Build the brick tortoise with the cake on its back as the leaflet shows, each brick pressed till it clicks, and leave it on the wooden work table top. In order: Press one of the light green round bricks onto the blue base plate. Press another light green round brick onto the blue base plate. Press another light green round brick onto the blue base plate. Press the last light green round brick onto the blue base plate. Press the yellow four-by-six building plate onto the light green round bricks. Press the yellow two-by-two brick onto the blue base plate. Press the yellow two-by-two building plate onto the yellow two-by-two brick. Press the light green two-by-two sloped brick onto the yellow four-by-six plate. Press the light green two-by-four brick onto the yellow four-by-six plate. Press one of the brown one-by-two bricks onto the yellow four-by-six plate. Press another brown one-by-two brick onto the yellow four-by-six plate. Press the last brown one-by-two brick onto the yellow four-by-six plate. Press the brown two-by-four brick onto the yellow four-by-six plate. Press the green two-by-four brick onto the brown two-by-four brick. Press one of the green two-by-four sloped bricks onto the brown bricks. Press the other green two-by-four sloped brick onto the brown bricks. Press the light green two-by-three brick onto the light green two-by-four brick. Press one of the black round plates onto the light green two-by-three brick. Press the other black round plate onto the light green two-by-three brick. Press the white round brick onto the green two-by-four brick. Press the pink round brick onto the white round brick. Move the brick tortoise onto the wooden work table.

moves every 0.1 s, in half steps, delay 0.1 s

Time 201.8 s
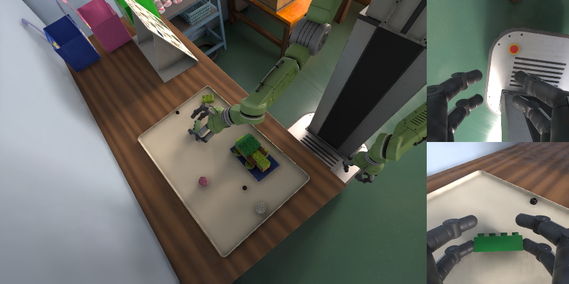C563 R453677355413548513515500599045t519468638i518529640m482538641r482463639e557633404 L610739321500600500428500570040t518528646i518472646m482472646r482528646e663633356

R514512499
R512512498
R507508499
hold
hold
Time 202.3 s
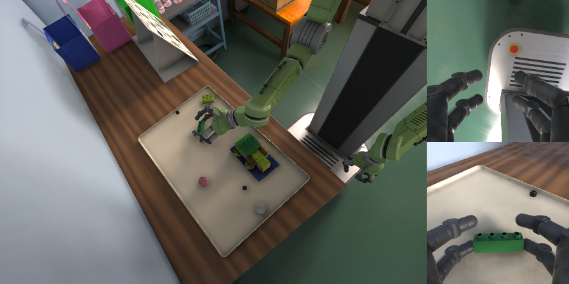C563 R455679354413548513515500599045t519468638i518529640m482538640r482463639e557634405 L610739321500600500428500570040t518528646i518472646m482472646r482528646e663633356

R500500500
hold
R499502498
hold
Rr500508499
hold
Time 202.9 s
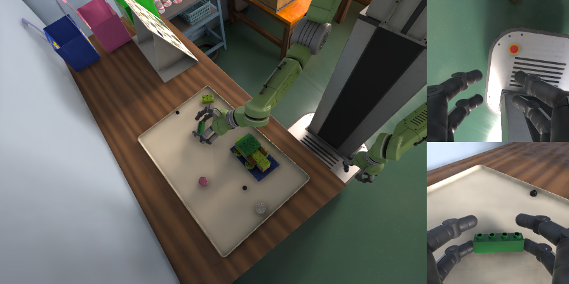C563 R455680354413548513515500599045t519468638i518529640m482538640r482463639e557634405 L610739321500600500428500570040t518528646i518472646m482472646r482528646e663633356

hold
R500500500
R500502500
R504508499
R507512499
hold
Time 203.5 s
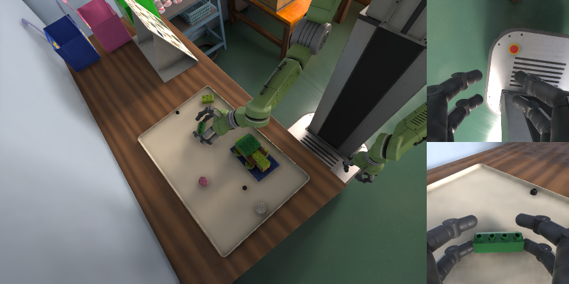C563 R456681354413548513515500599045t519468638i518529640m482538640r482463639e557634405 L610739321500600500428500569040t518528646i518472646m482472646r482528646e663633356

hold
hold
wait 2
Rt500498501i500502501m500493500r500507500
Rt500493505i500508504m500499503r500501504
Rt500490507i500514506m500505505r500494506
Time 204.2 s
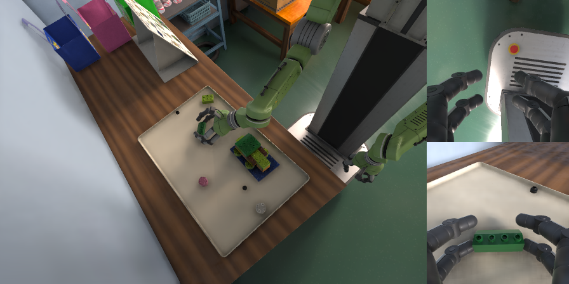C563 R456681354413548513515500599053t519464641i518534642m482539642r482462642e557634405 L610739321500600500428500570040t518528646i518472646m482472646r482528646e663633356

Rt500489506i500514505m500507505r500493506
R500502500t500493504m500508505r500493505
Ri500504501m500507503r500494503
Rr500495502
R500506503500500500500m500504501
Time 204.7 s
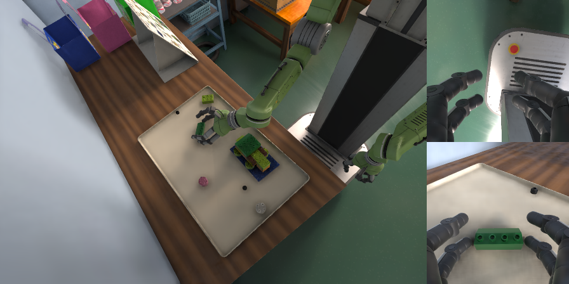C563 R456681354413547513515500599074t519455647i518545646m482546648r482453648e557634405 L610739321500600500428500569040t518528646i518472646m482472646r482528646e663633356

hold
Rm500503500
Rr500499500
Rr500500499
R501498502
R501488502
R496472501498500491500m500501499r500501499
R494462502497500477500m500498499r500502499
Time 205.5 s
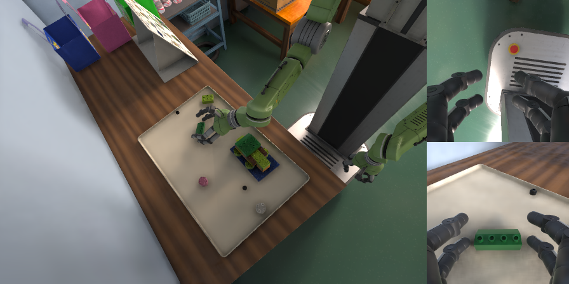C563 R456678354414549513515500599074t519455647i518545646m482548647r482453647e558633405 L610739321500600500428500570040t518528646i518472646m482472646r482528646e663633356

R491460502495500458500
R488464502491500438500m500498500r500501500
R486472501489500425500
R484484500487500419500
R486494501487500419500e392454445
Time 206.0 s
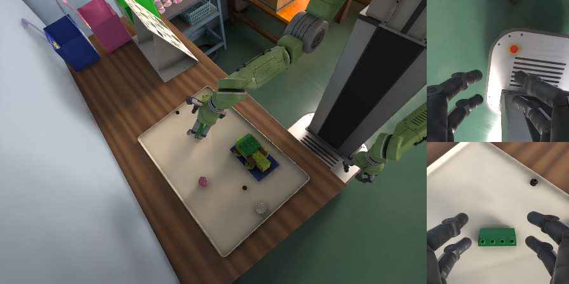C563 R454672354459591506514500599074t519455647i518545646m482545647r482455646e546622396 L610739321500600500428500569040t518528646i518472646m482472646r482528646e663633356

R488498502489500425500e384460454
R491500502490500439500
R494500499492500455500
R498500501497500474500
R501498502500500490500
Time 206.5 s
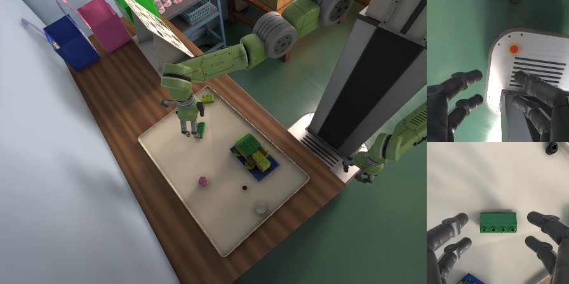C563 R454672354499600500514500599074t519455647i518545646m482545647r482455646e523613388 L609739321500600500428500570040t518528646i518472646m482472646r482528646e663633356

hold
hold
hold
hold
R500500500500516500500t500503497i500495496m500497498r500504497
R500500500500536500500t500505495i500493494m500491490r500505495
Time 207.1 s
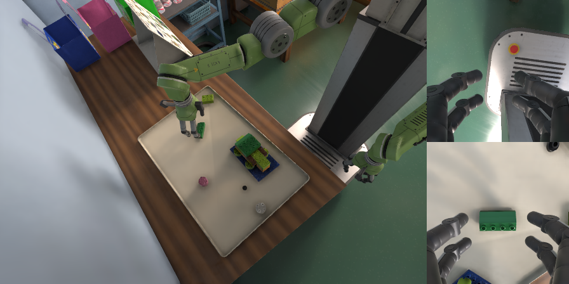C563 R454672354500600500515500599074t519455647i518545646m482545647r482455646e523614387 L610739321500600500428500570040t518528646i518472646m482472646r482528646e663633356

R501500502500558500500t500505493i500494493m500495494r500506493
R501502502500576500500t500505493i500496493m500496493r500504493
R501502502500586500500t500504494i500497494m500498495r500504493
R498500501500586500500t500503497i500499500m500499499r500501500
R498500501500586500500t500502502i500495500m500495499r500505500
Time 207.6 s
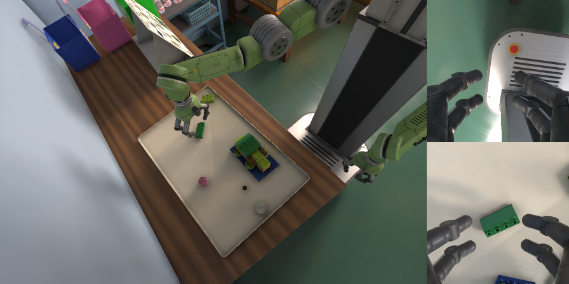C563 R454673354500600500575500566056t519464637i518536636m482536637r482464637e522617387 L610739321500600500428500570040t518528646i518472646m482472646r482528646e663633356

R500502500500588500500t500498502i500500499m500499499r500501499
R500500500501588502500t500501499i500500499m500500499r500500499
R501500502500586500500t500502499i500497499m500497499r500503499
R501500502500586500500t500501497i500501499m500501499r500499498
R501502502500586500500t500501499i500498499m500498499r500502499
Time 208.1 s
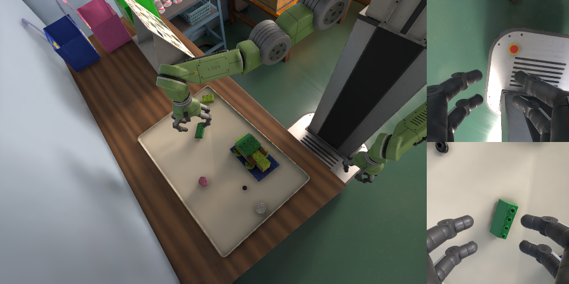C563 R453673355500600500600500492052t519465637i518533636m482534636r482467637e522621387 L610739321500600500428500570040t518528646i518472646m482472646r482528646e663633356

R500500500500586500500t500499498i500502499m500502499r500498499
R500500500500588500500
R498500501500588500500e497508500
R500502500500586500500
R500500500500586500500
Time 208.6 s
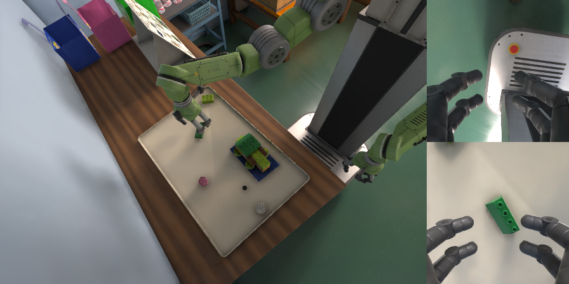C563 R453674355500600500564500423055t519464635i518535635m482536635r482465635e521624387 L610739321500600500428500570040t518528646i518472646m482472646r482528646e663633356

R501500502500586500500
R501500502500588500500
R498502501500584500500
R500500500500568500500
R501500502500546500500
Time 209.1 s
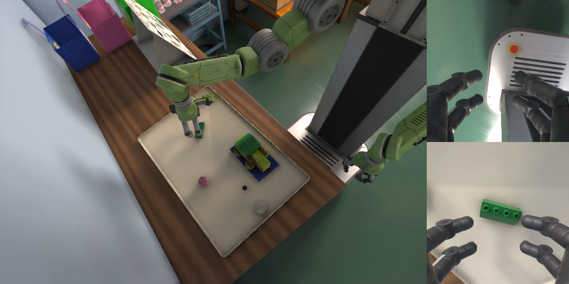C563 R453674355500600500500500400055t519464635i518535635m482536635r482465635e521627387 L610739321500600500428500570040t518528646i518472646m482472646r482528646e663633356

R501500502500524500500
hold
hold
hold
hold
hold
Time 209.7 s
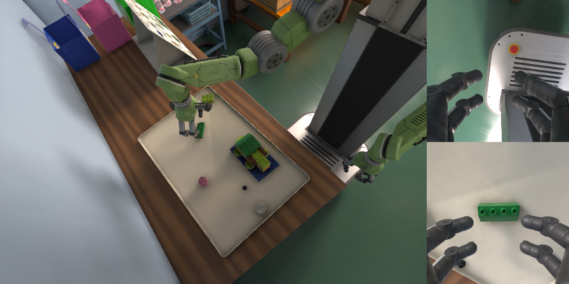C563 R453674355500600500485500401055t519464635i518535635m482536635r482465635e521628387 L610739321500600500428500570040t518528646i518472646m482472646r482528646e663633356

R503498500
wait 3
R502516499
R500532497
R500538497
R500532500
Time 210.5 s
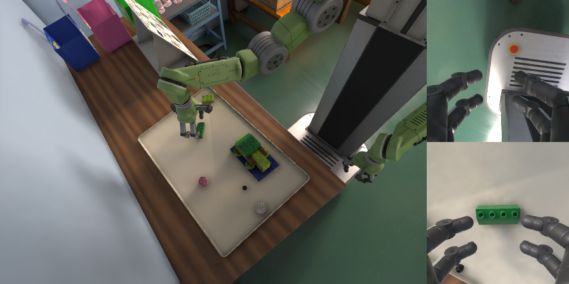C563 R453679354500600500485500401055t519464635i518535635m482536635r482465635e521630387 L610739321500600500428500570040t518528646i518472646m482472646r482528646e663633356

R501522502
R501510502t500502497i500497496m500497496r500502496
Rt500506497i500500499m500491495r500508495
R503502500t500501500i500499500m500499500r500501500
Rt500503501i500494500m500497501r500503501
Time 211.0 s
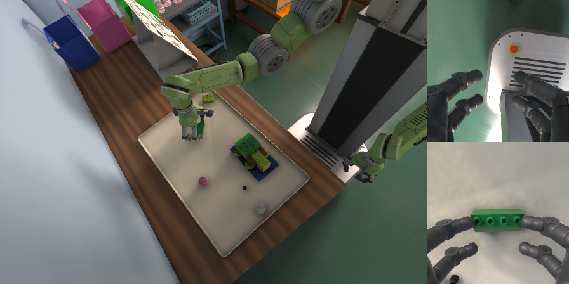C563 R453683355500600500485500401053t519466633i518535633m482531632r482469632e521631387 L610739321500600500428500570040t518528646i518472646m482472646r482528646e663633356

R502500499t500503501i500491499m500497502r500503502
R500494500t500504499i500492498m500496499r500504499
R501486502t500506498i500491497m500496498r500504498
R501470502t500508497i500491497m500496498r500504498
R503454498500498500500t500511494i500487494m500494495r500506495
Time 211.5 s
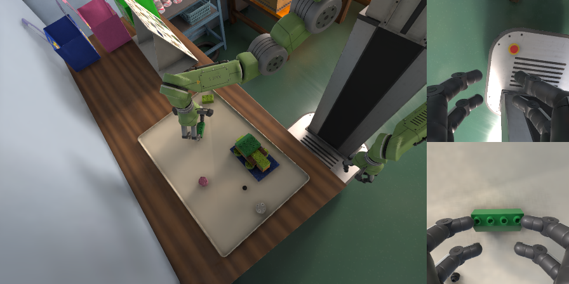C563 R453680354500600500485500401054t519465635i518535634m482527632r482473632e521630387 L609739321500600500428500570040t518528646i518472646m482472646r482528646e663633356

R513440487500484500500t500511493i500486493m500494495r500506495
R524434473500468500500t500511494i500484493m500495496r500505496
R539430456500446500500t500511495i500482493m500497498r500504498e514456486 Le502500499
R555432444500428500500
R564456439502420499500
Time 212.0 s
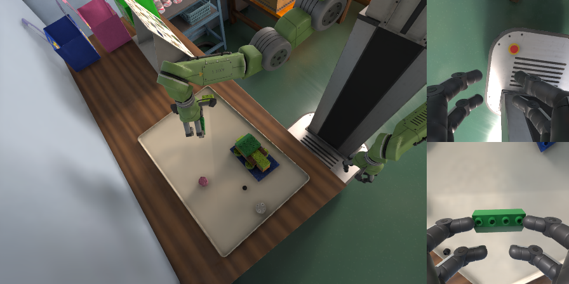C563 R460663346499600500521500402054t519466632i518536633m482520627r482480627e524621384 L609739321500600500428500570040t518528646i518472646m482472646r482528646e663633356

R567484439502418499500
R566498445500418497500
R566500448499418498500
R568500451499418498500
R572500456499418498500
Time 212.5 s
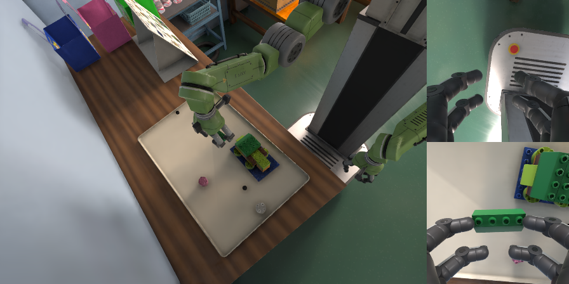C563 R480661330500600500586500450054t519466632i518536633m482520627r482481627e533619382 L610739321500600500428500570040t518528646i518472646m482472646r482528646e663633356

R573498460500418500500
R574498462500420500500
R574500464499420498500
R573500470500418497500
R574500474502418499500
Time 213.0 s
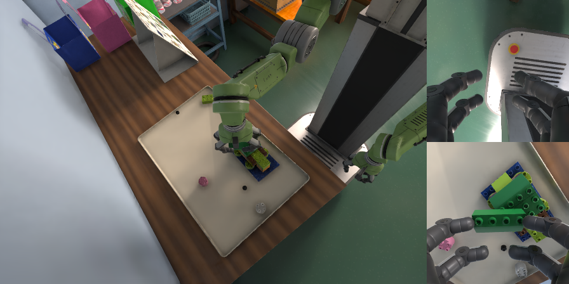C563 R497661321500600500599500515054t519466632i518536633m482520627r482481627e541617382 L610739321500600500428500570040t518528646i518472646m482472646r482528646e663633356

R574500477500422500500
R559498484499438498500e519502505
R540500489499456498500e512504503
R519514495499476498500e507512502 Le499500498
R507526499
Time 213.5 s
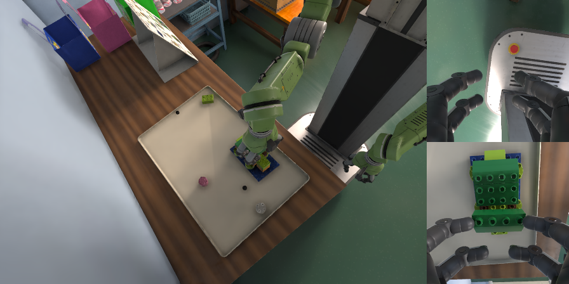C563 R510663317500600500579500561054t519466632i518536633m482520627r482481627e546617384 L610739321500600500428500570040t518528646i518472646m482472646r482528646e663633356

R501530502
R498526501
R498514501
hold
R501500502
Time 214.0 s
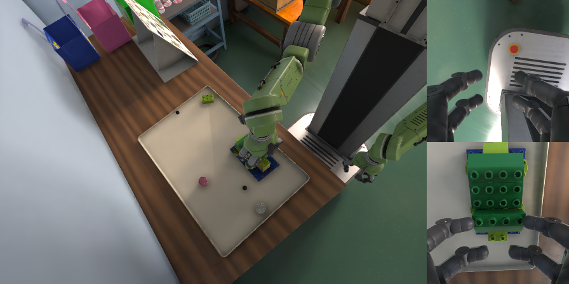C563 R510667317500600500580500560054t519466632i518536633m482520627r482481627e546620384 L610739321500600500428500570040t518528646i518472646m482472646r482528646e663633356

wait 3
R498500501
hold
hold
R498498501
hold
hold
R497502500503500498500
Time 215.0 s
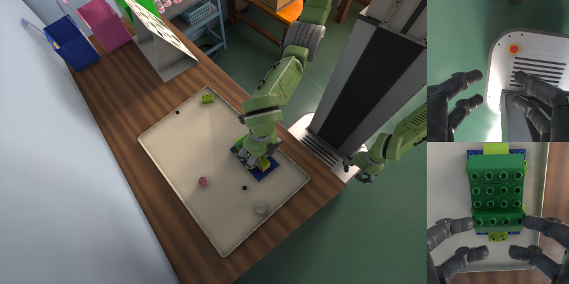C563 R510667318500600500580500560054t519466632i518536633m482520627r482481627e546620384 L610739321500600500428500570040t518528646i518472646m482472646r482528646e663633356

R494506499505500496500
R497508500
R500508500
R500506503
R499504506
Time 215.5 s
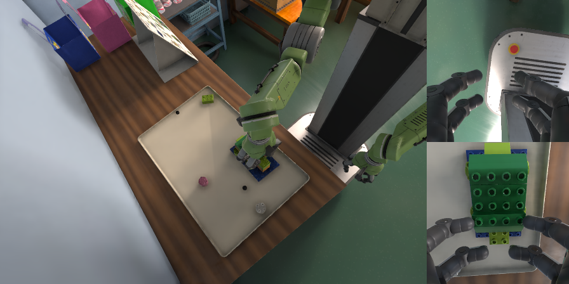C563 R509669317502600502580497560054t519466632i518536633m482520627r482481627e545620383 L610739321500600500428500570040t518528646i518472646m482472646r482528646e663633356

R500502503
R498502501
R499502498
R502502499
R503508500t500510496i500481492r500499500
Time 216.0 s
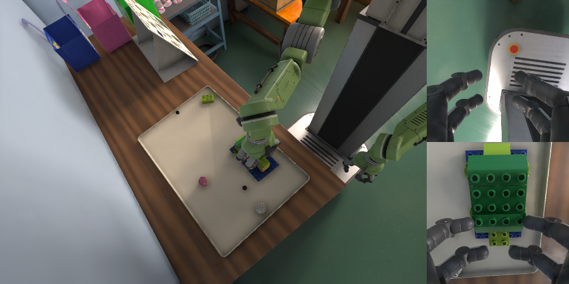C563 R509669317502600502580497560055t519466632i518536633m482520627r482481627e545620383 L610739321500600500428500570040t518528646i518472646m482472646r482528646e663633356

R501514502
R504518502
R504524499
R506532498500500497500
R507536499i500482497m500500501
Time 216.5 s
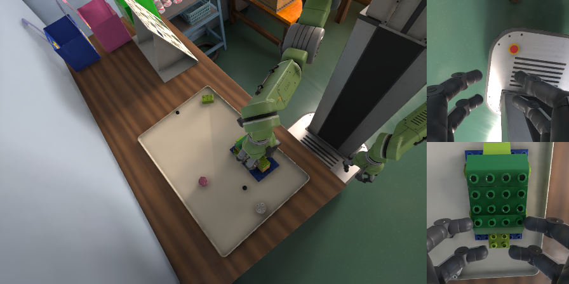C563 R509671317501600502580498560056t519465630i518537630m482520627r482480627e545621383 L610739321500600500428500570040t518528646i518472646m482472646r482528646e663633356

R507532499
Rt500508500i500487500m500504502r500496502
hold
hold
R502514503t500504501i500493501m500501500r500499500
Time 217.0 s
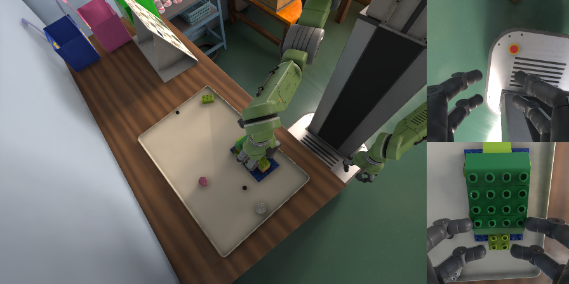C563 R509672317500600502580499560056t519465629i518537628m482523629r482476629e545622382 L610739322500600500428500570040t518528646i518472646m482472646r482528646e663633356

R499500506t500500501i500499501m500497499r500503499
R498494504t500499501i500501501m500498499r500502498
R498490504t500499501i500502502m500500499r500500499
R500478503t500497504i500503504m500502500r500498500
R498470504t500503502i500492500m500500503r500500503
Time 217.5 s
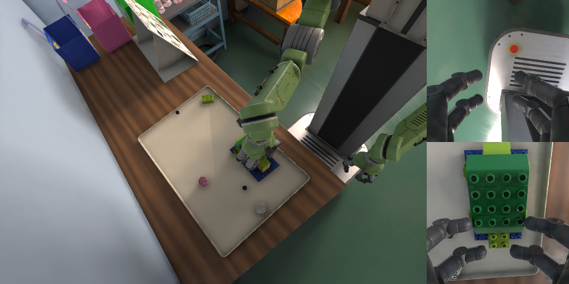C563 R509668318502600502580497560060t519463632i518539632m482523628r482477628e545620383 L610739321500600500428500569040t518528646i518472646m482472646r482528646e663633356

R483476514500494500500t500513500i500485499m500498503r500502503
R461490528500486500500t500516498i500483498
R435498549500474500500i500488499
R415498570498466501500t500503499i500495500r500502500
R411500584498464501500t499500500i500497500m500499500r500501500e484496525
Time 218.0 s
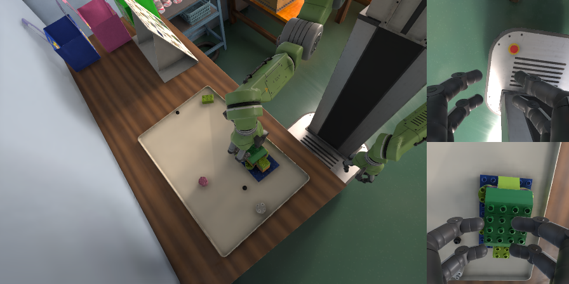C563 R497666327502600501568498573027t519478631i518522631m482521631r482479630e542617386 L610739321500600500428500570040t518528646i518472646m482472646r482528646e663633356

R416500590498464501500t500501500e485506522
R422500595500462500500t500499500m500498500r500501500e489504524
R429500600501462502500t500502499i500494498m500495498r500505498e489508524 Le500498500
R435498605500462503500i500498499m500498499r500501499e493504526
R443500609500462503500t500502500i500501500m500501500r500499500e496506527
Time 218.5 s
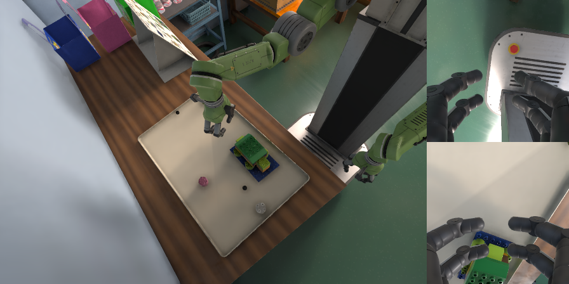C563 R476666352502600500540499592023t518479630i518518630m482517630r482483629e539619393 L610739321500600500428500570040t518528646i518472646m482472646r482528646e663633356

R452500613501462502500i500502501e497502525
R458506615501462502500i500502501r500498501e497506525
R466522619501462502500e503512526
R475542617501464502500
R485542594501470502500
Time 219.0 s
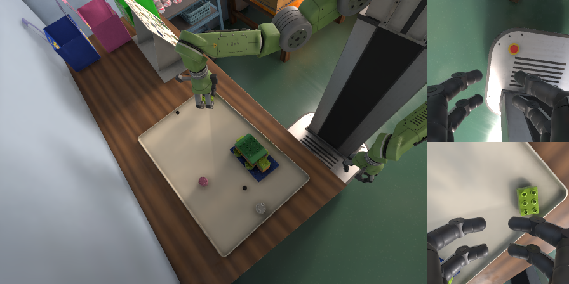C563 R466671383501600500507500600024t518480631i518520631m482520630r482480630e539621400 L610739321500600500428500569040t518528646i518472646m482472646r482528646e663634356

R491530566501478502500
R496516534
R500504510
R500500500501500502500
hold
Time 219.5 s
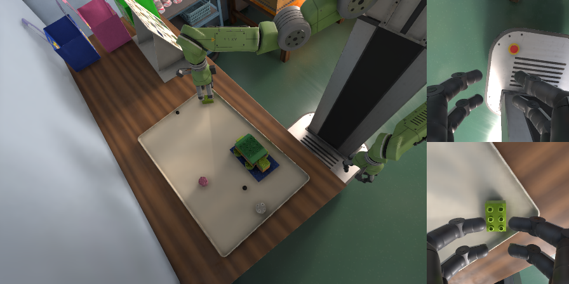C563 R465675392500600500497500600024t518480631i518520631m482520630r482480630e540622401 L610739321500600500428500570040t518528646i518472646m482472646r482528646e663634356

R502502499
R504516499
R508534497
R506538498
R502532499
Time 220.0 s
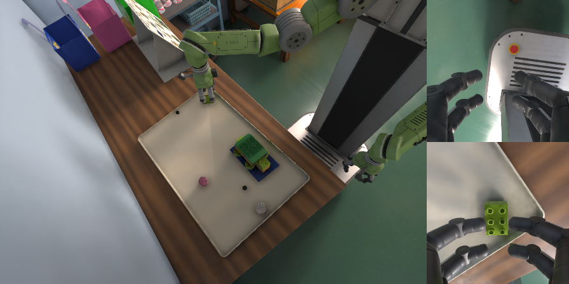C563 R466681391500600500497500600024t518480631i518520631m482520630r482480630e541624401 L610739321500600500428500570040t518528646i518472646m482472646r482528646e663634356

R500522500
R502512499t500504500i500497500m500498500r500502500
R502504499t500506500i500495500m500495500r500505500
Ri500499500
R501502502500498500500t500499500i500500499m500495500r500505500
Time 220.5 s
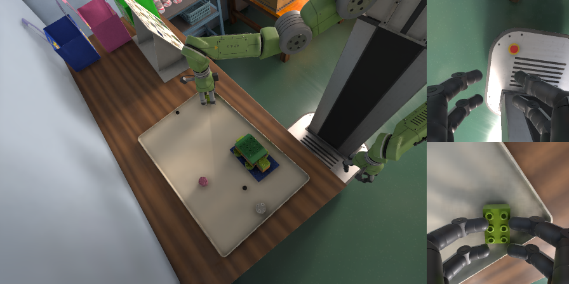C563 R465683391500600500497500600021t518483631i518520632m482516630r482484630e541626401 L610739321500600500428500570040t518528646i518472646m482472646r482528646e663634356

Rm500495500r500505500
Rm500495500r500505500
R500502500i500499499m500499500r500501500
Rt500502499i500495498m500497498r500503498
Rt500505498i500491496m500494496r500505496
Rt500507498i500489495m500492495r500508495
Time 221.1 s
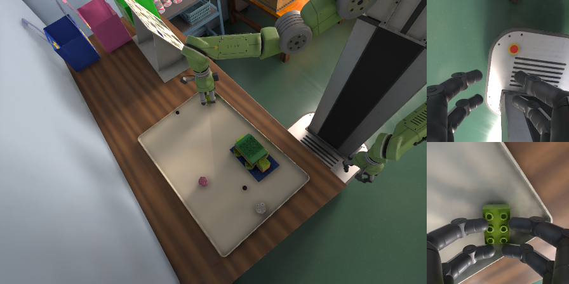C563 R465684391500600500496500600021t518482629i518520630m482510629r482490629e542626401 L610739321500600500428500570040t518528646i518472646m482472646r482528646e663634356

R500500500
R500494500t500508497i500487494m500496498r500505498
R500484500
R500468500i500487495
R502454496
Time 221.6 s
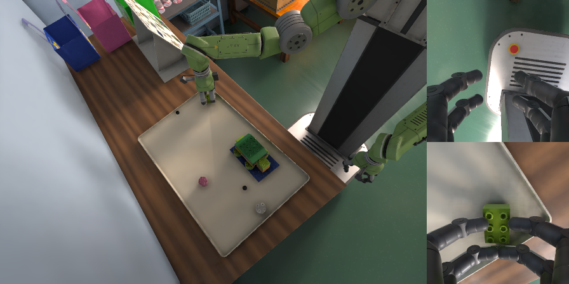C563 R465680391500600500496500600021t518483631i518519630m482506627r482494627e541625401 L610739321500600500428500569040t518528646i518472646m482472646r482528646e663634356

R503442478500504500500
R503434452500508500500
R508430420500514500500
R515434394502520499500e480486475 Le500498500
R525456380500522497500
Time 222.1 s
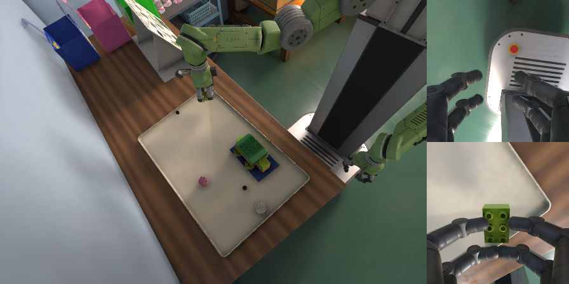C563 R467664376499600501506499600021t518483631i518519631m482506627r482494627e539619398 L610739321500600500428500569040t518528646i518472646m482472646r482528646e663633356

R532484380499522498500
R542500385499524498500
R550500389497524500500
R558500393497526500500
R565500395499526498500
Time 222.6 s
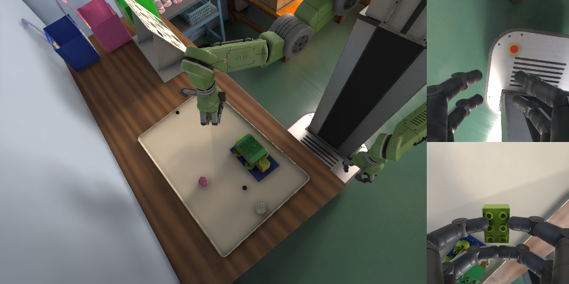C563 R479662346500600501527500596021t518483631i518519631m482506627r482494627e538621390 L610739321500600500428500570040t518528646i518472646m482472646r482528646e663633356

R571500400499528498500e509500470
R576500406497530500500e514494473
R583502411497534500500e517498474
R589502416499538498500e516502472
R594500423499544498500e520502474
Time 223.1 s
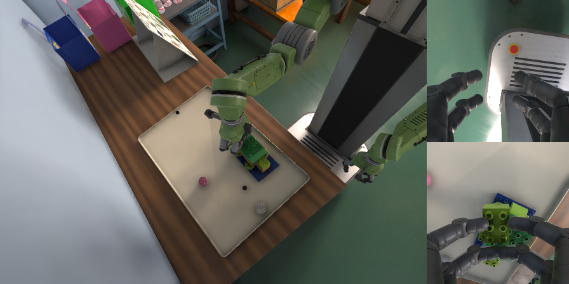C563 R500662321500600501554500584021t518483631i518519631m482506627r482494627e541621381 L610739321500600500428500569040t518528646i518472646m482472646r482528646e663633356

R593502431499548498500e523502477
R575514450499546498500e518510484 Le500500500
R552526469499538498500
R527530486499522498500
R508526497
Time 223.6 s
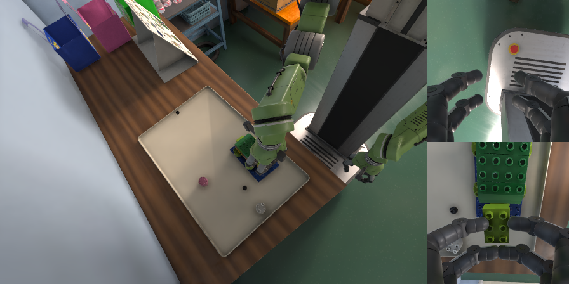C563 R517666309500600501580500561021t518483631i518519631m482506627r482494627e545624377 L610739321500600500428500570040t518528646i518472646m482472646r482528646e663633356

R498516501
R500506503497500500500
hold
hold
R500500503498500504500
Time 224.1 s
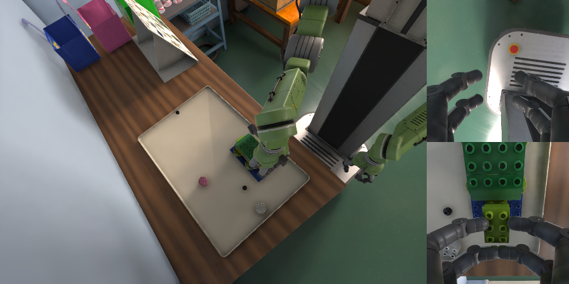C563 R517668309500600500580500560021t518483631i518519631m482506627r482494627e545625378 L610739321500600500428500569040t518528646i518472646m482472646r482528646e663633356

R498502504496498508500
R498506504
R498508504
R500506503
R500502503
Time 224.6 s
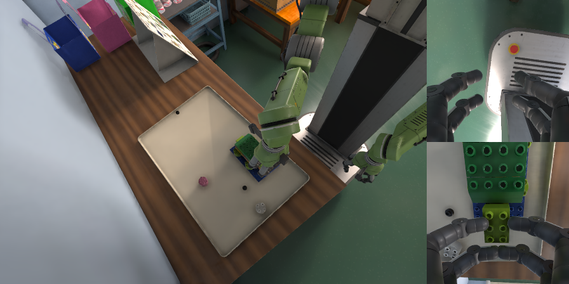C563 R516669310497600498579504561021t518483631i518519631m482506627r482494627e546627380 L610739321500600500428500569040t518528646i518472646m482472646r482528646e663633356

R500502503
R498500501
R500502500
hold
R500508500
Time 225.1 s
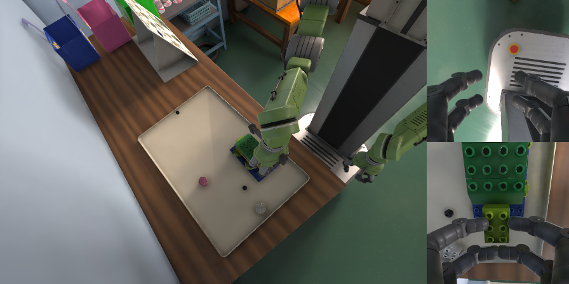C563 R516670310497600498579504561021t518483631i518519631m482506627r482494627e546627380 L610739321500600500428500570040t518528646i518472646m482472646r482528646e663633356

R500514503i500490495m500498499r500502499
R501518504i500488495m500497499r500503499
R501524504t500508496m500496499
R501524504
R502526506t500507497i500487494
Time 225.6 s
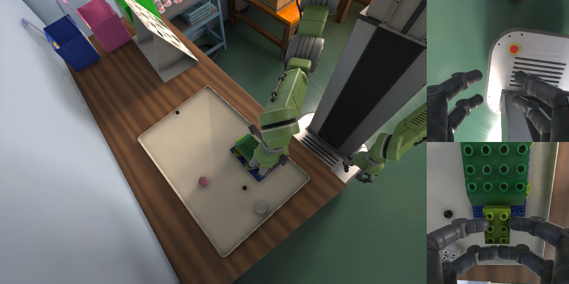C563 R516671310496600498579505561021t518483629i518520630m482506628r482493627e546628380 L610739321500600500428500570040t518528646i518472646m482472646r482528646e663633356

hold
hold
hold
R501510504t500506499i500490497m500497498
R501498502t500502500i500496500m500499500r500501500
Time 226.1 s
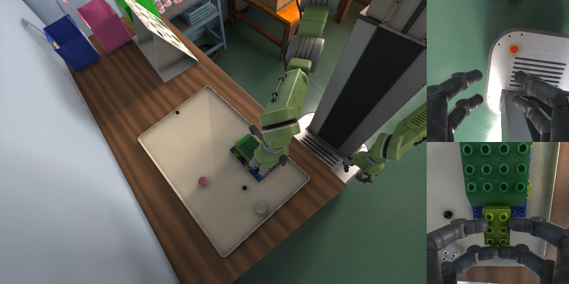C563 R516671310495600498579505561022t518482628i518520629m482506628r482493628e547628380 L610739321500600500428500569040t518528646i518472646m482472646r482528646e663633356

R501494502t500499500i500501500m500501500r500499500
R501488502
R498478501t500497499i500503499m500502500r500498500
R497472500t500501500i500499500
R486478486502496499500t500503502i500498501m500507502r500494502
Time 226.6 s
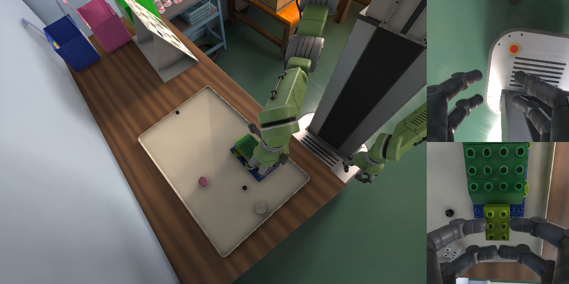C563 R516667310497600498579504561025t518480628i518521629m482508628r482492628e546626379 L610739321500600500428500570040t518528646i518472646m482472646r482528646e663633356

R470490465502492499500t500504502i500496501m500507502r500494502
R446510441502484496500i500496501r500494502
R429526426502480496500
R435540434500482497500m500502501r500498501
R454546455499488498500
